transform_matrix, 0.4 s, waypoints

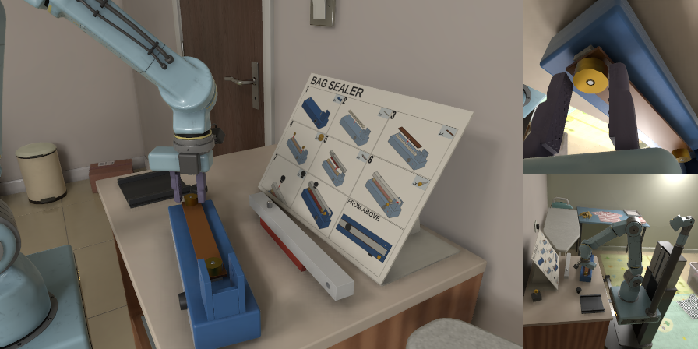R 410 -66 77, -1 0 -100, 82 -57 -1, 32. Base. Camera 211 -688 398, 43 81 -40, 88 -48 -2
matrix: 0.566 0.825 -0.006 0.410 0.825 -0.566 0.000 -0.066 -0.003 -0.005 -1.000 0.077; gripper: 0.032
base: 0.000 0.000 0.000

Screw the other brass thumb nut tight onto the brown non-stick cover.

matrix: -0.234 0.972 -0.011 0.411 0.972 0.234 -0.003 -0.055 0.000 -0.011 -1.000 0.077
